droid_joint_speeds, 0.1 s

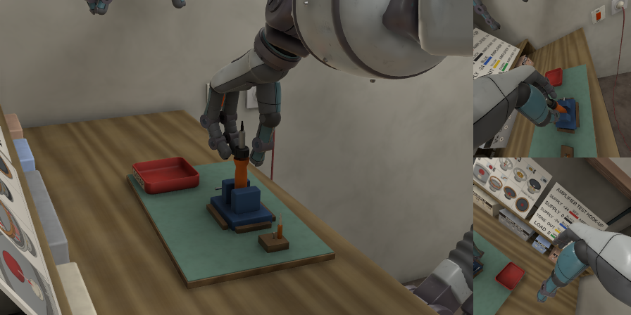R joints 55 136 -24 132 107 -31 29, 535 -450 315, 0 0 -100, 100 0 0, 119, tips 21 -14 152, 30 130 154, 6 130 155. L joints 131 20 -99 126 66 -52 42, 488 -201 124, 1 1 -100, -28 96 1, 31, tips 21 -33 153, 33 -84 154, 9 -84 154. Torso joints 292. Camera 963 510 451, -51 -78 -37, -84 54 2

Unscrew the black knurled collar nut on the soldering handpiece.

[0.00, -0.01, 0.00, -0.01, 0.00, 0.00, -0.01, 0.00, 0.000, 0.000, 0.000, 0.000, 0.000, 0.000, 0.000, 0.000, 0.000, 0.01, 0.00, 0.00, -0.33, 1.24, 0.33, -2.01, 0.75, 0.000, 0.000, 0.000, 0.000, 0.000, 0.000, 0.000, 0.000, 0.000, -0.001]
